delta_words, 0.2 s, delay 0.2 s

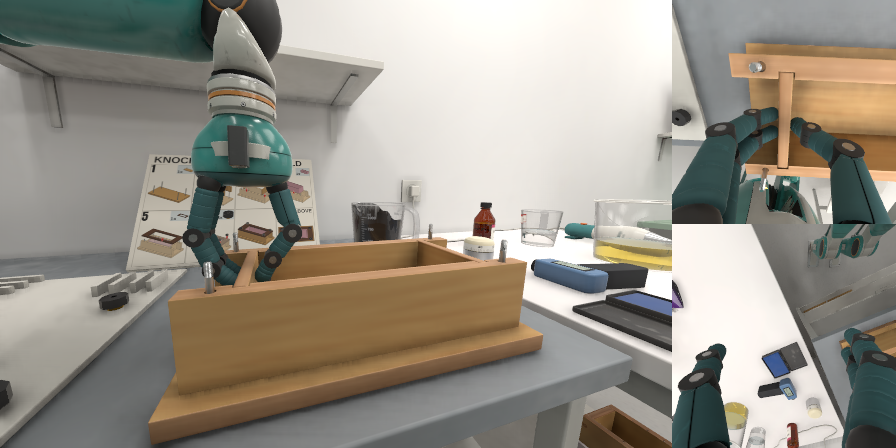R 392 -83 76, 1 100 0, -99 1 13, 126, tips 0 -75 146, 12 74 147, -12 74 147. L -92 82 224, -2 100 -2, 97 3 24, 12, tips 0 15 145, 12 -14 146, -12 -13 147. Base. Head 7 9. Camera 174, 0 15 99, 100 0 0

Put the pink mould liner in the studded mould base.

R right 0 L right 0 open 14t500507500i500493500m500492500 B500500500 E499500
